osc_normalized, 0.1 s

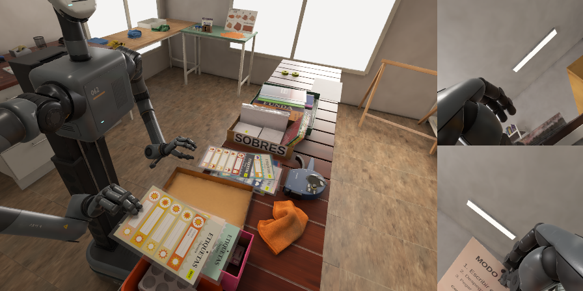R 402 -336 1146, 99 -15 -8, 8 -1 100, 0, tips 17 40 123, 24 53 124, 6 50 124, -14 42 56. L 381 118 962, 98 -2 -17, -17 0 -99, 41, tips 17 -18 123, 26 -76 124, 6 -75 124, -13 -40 67. Base. Camera 685 -645 1662, -18 76 -63, 96 27 4

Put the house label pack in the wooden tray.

[0.000, 0.000, 0.000, 0.000, 0.000, 0.000, 1.00, 0.000, 0.000, 0.000, 0.000, 0.000, 0.000, 0.000, 0.000, 0.000, 0.000, 0.000, 0.000, 0.000, 0.000, 0.000, 0.000, 0.000, 0.000, 0.14, 0.000, 0.000, 0.000, 0.000, 0.000, 0.000, 0.000, 0.000, 0.000, 0.000, 0.000, 0.000, 0.000, 0.000, 0.000]
